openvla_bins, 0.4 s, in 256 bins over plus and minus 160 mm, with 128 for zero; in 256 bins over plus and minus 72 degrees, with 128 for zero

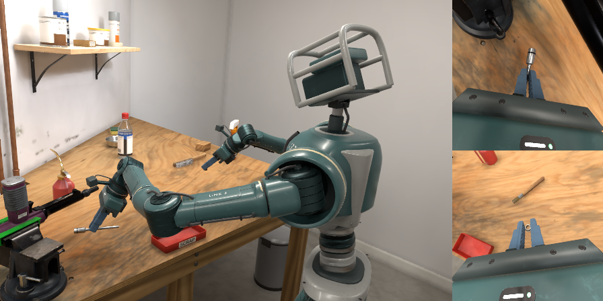R -78 59 1410, -74 57 35, 25 -25 93, 13. L -395 227 1090, -55 83 8, -36 -33 87, 6. Base. Camera 636, 8 -96 -28

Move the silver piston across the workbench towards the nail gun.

128 128 128 128 128 128 15 113 159 138 127 119 125 1 128 128 128
